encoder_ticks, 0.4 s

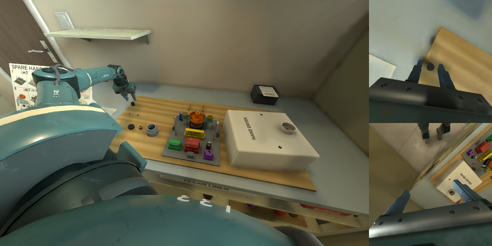R joints 153 27 -120 86 -37 100 -131, 391 -142 434, 0 0 -100, 0 100 0, 110. L joints 97 85 -116 51 -82 57 11, 372 772 61, 24 24 -94, 71 -70 0, 39. Torso joints 500. Base. Head 42 43. Camera 91 55 486, 54 49 -68, 67 -74 0
3786,2355,681,3031,1623,3181,555,110,3153,3014,731,2629,1118,2691,2177,39,500,0,0,2048,2525,2537

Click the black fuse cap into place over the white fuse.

3786,2355,681,3031,1623,3181,555,110,3111,3007,717,2638,1146,2646,2189,39,500,0,0,2048,2524,2537
